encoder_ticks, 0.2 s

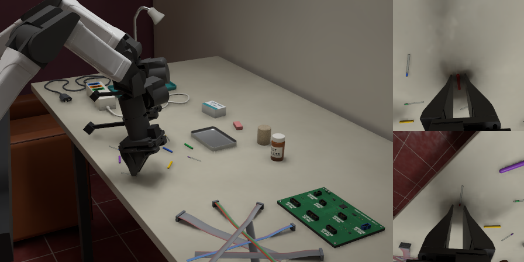R joints 25 45 87 41 102 62, 457 -109 18, 20 -13 -97, 60 80 2, 18. L joints 23 56 68 47 91 -3, 498 122 13, 16 -4 -99, 44 90 3, 21. Camera 225 -1355 680, 28 87 -40, 95 -30 1
2335,2561,3035,2513,3205,2751,18,2308,2686,2817,2581,3087,2009,21

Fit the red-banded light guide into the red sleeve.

2334,2568,3035,2507,3205,2751,18,2308,2686,2817,2581,3087,2009,21
